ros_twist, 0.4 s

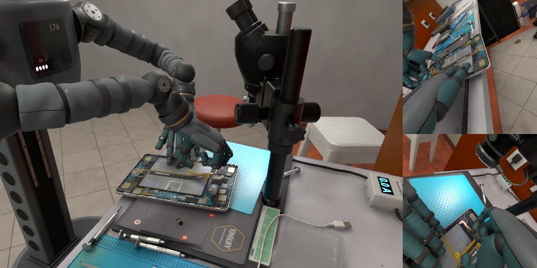R 515 0 32, -2 -4 -100, 89 46 -3, 28, tips 16 16 107, 16 75 107, 6 44 74, -10 40 66, -21 39 60. L 401 93 -7, 6 -7 -100, -38 92 -9, 30, tips 56 -104 75, 27 -142 98, 4 -155 100, -18 -144 98, -40 -122 87. Camera 709 -499 415, -33 81 -48, 92 39 2

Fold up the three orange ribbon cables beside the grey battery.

right_twist: {linear: {x: 0.017, y: -0.008, z: -0.022}, angular: {x: 0.02, y: 0.00, z: 0.02}}
right_gripper: {position: 0.030}
right_thumb: {thumb_x: 0.000, thumb_y: 0.000, thumb_z: 0.000}
right_index: {index_x: -0.002, index_y: 0.008, index_z: 0.001}
right_middle: {middle_x: 0.000, middle_y: 0.000, middle_z: 0.000}
right_ring: {ring_x: 0.000, ring_y: 0.000, ring_z: 0.000}
right_little: {little_x: 0.000, little_y: 0.000, little_z: 0.000}
left_twist: {linear: {x: 0.000, y: 0.000, z: 0.000}, angular: {x: 0.00, y: 0.00, z: 0.00}}
left_gripper: {position: 0.015}
left_thumb: {thumb_x: 0.000, thumb_y: 0.000, thumb_z: 0.000}
left_index: {index_x: -0.001, index_y: -0.005, index_z: -0.004}
left_middle: {middle_x: 0.000, middle_y: 0.006, middle_z: 0.004}
left_ring: {ring_x: -0.001, ring_y: -0.003, ring_z: -0.001}
left_little: {little_x: 0.000, little_y: 0.000, little_z: 0.000}
